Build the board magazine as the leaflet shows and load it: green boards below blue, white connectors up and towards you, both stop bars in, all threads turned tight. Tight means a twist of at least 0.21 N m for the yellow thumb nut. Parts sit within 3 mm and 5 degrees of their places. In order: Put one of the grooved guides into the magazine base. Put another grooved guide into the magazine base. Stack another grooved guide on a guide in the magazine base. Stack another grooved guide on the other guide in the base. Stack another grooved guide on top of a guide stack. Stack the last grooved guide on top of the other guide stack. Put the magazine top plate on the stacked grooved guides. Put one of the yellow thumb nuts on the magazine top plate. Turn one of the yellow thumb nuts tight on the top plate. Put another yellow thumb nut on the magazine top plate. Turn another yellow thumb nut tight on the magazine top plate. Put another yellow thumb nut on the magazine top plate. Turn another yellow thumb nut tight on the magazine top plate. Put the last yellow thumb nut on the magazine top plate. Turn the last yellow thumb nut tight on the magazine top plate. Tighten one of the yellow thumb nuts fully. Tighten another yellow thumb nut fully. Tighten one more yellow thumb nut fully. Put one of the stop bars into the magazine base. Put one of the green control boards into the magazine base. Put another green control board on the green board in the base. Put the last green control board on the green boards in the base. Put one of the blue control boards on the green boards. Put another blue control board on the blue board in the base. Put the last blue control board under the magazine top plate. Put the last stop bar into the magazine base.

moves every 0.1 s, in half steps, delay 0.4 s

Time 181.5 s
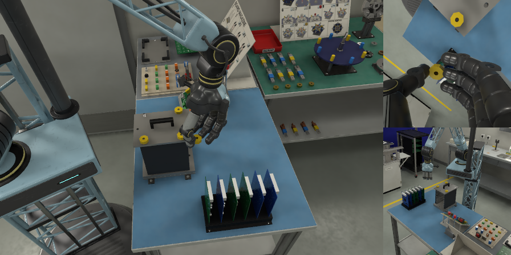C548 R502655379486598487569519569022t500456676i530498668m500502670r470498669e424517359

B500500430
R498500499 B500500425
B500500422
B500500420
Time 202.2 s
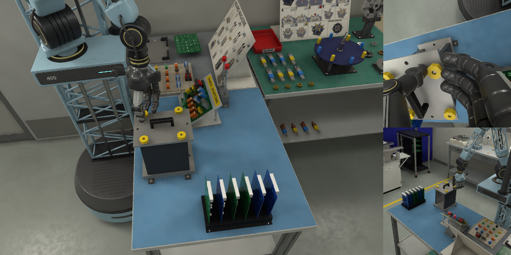C548 R452675428497599484519516597022t500453677i530498668m500498670r470498669e398508465

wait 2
R502502504500514500500
R505502503501528498500
R508502503503536500500
R507502500503536500500
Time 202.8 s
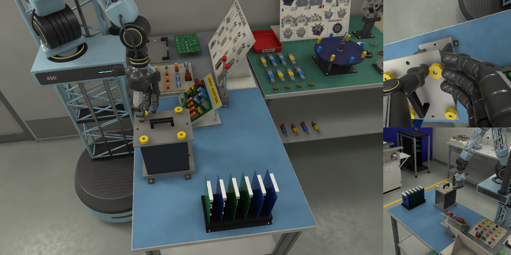C548 R452674428497599484519517597021t500455677i530498668m500500670r470498669e398508465

R507502500500536500500
R507502500500538500500
R509502501503538500500
R508502499503538500500e518504498
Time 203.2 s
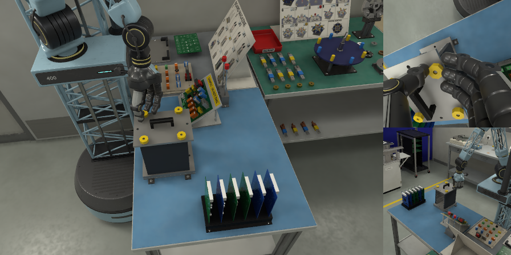C548 R453674428494599484537517592021t500455678i530498668m500500670r470498669e400509465

R508502499501538498500
R508502499501538498500
R507502497501538498500
R507502497501538498500
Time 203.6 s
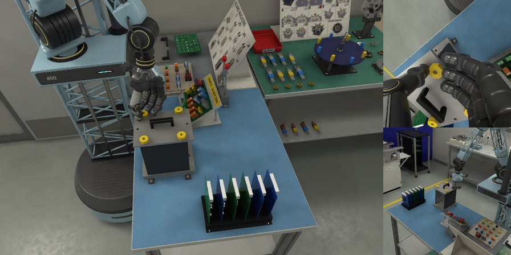C548 R454674427490599487558517580021t500455678i530498668m500500670r470498669e403510464

R507502497500538500500
R507502497501536498500
R507502497501528498500
R506502499501520498500
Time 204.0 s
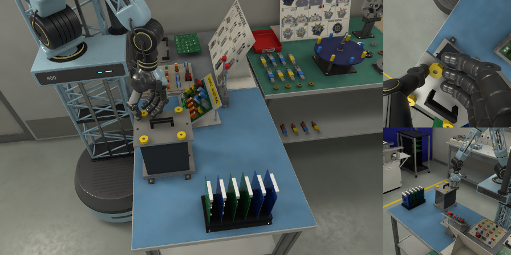C548 R455674426487599489576517563021t500455678i530498668m500500670r470498669e406510464

R504502501501516498500
R504502501501516498500
R504502501501516498500
R504502501500514500500
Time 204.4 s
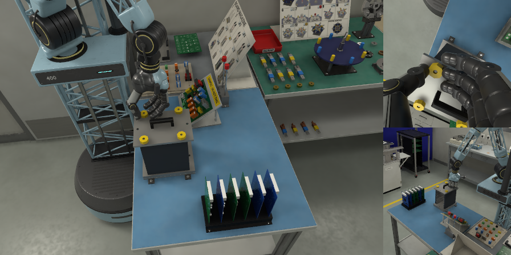C548 R456674425485599492587517546022t500455678i530498668m500500670r470498669e407511463

R504502501498510499500
hold
R503502502
hold
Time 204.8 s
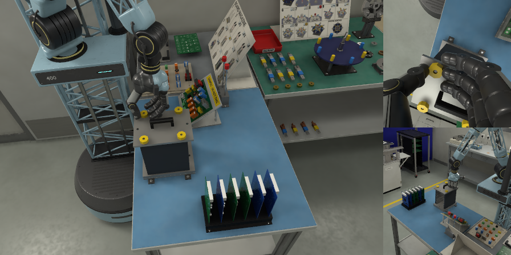C548 R456674424485599494591517538022t500455678i530498668m500500670r470498669e408512462

Rt500493500m500497498
Rt500476499m500495497
Rm500493495
Rt500477497m500493494
Rm500493495
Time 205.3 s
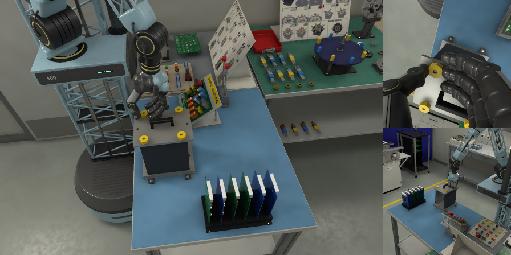C548 R456674424485599493592517536022t500455678i530498668m500500670r470498669e409512462

Rt500495499m500494496
Rt500501500m500495498
Rt500503501m500496500
Rm500496501
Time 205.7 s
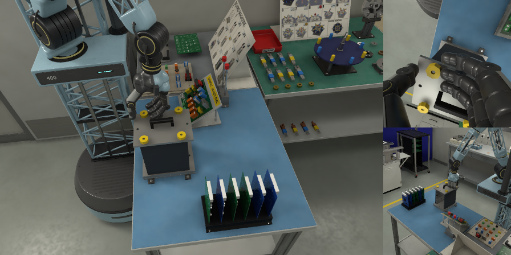C548 R457675425485599493592516535043t500431676i530498668m500497668r470498669e409512462

Rm500497501
Rm500498500
Rm500499499
Rm500500498
R498498499m500501498
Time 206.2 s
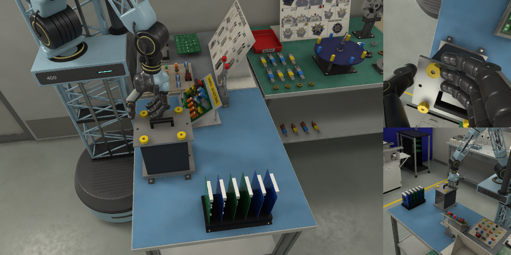C548 R457675425485599493592516535044t500430676i530498668m500497669r470498669e409512462

R502476501m500501498
R507450497500502500500
R508430474500514500500t500501500
R510428441501532498500t500503500m500500501
R509452401503556500500t500504499
R509486376502576501500
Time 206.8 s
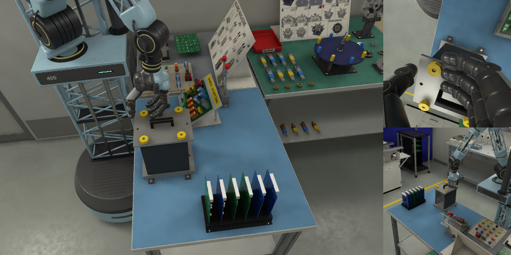C548 R457672425485599493592516535045t500430677i530498668m500498668r470498669e408511463

R511524370500586500500
R510546382500582500500t500501500
R504556417498562499500t500501500
R500554451498540499500
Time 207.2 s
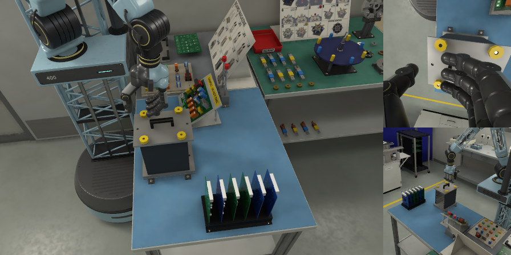C548 R459660411485599498598516508042t500433676i530498668m500499668r470498669e402509464

R495544482497518500500
R491534499
R494520505498500499500
hold
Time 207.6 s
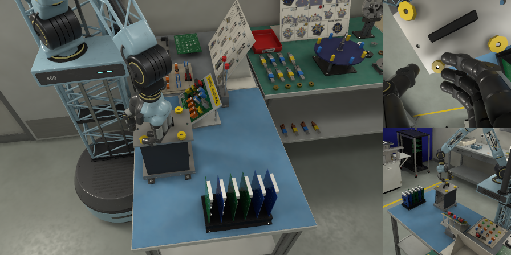C548 R460669390485599507590516459040t500435676i530498669m500499669r470498669e413518448

hold
Rm500499500
Rt500514500m500501502
Rt500524500m500491493
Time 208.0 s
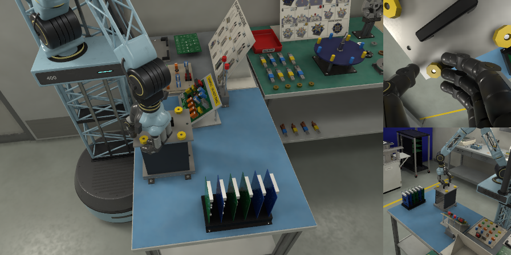C548 R459675390486599507587516454040t500435676i530498668m500499669r470498669e416522444

Rt500523500m500488492
Rt500520500m500488492
Rt500519500m500488492
Rt500521498
Rt500521497
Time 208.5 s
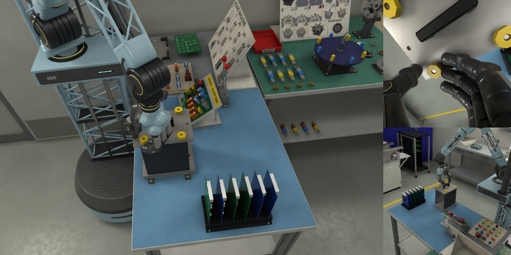C548 R459675390486599507588516454029t500445676i530498668m500498669r470498669e416521444

Rm500487491
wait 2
R502500497500512500500
R501500496498524499500
R499502494498532499500
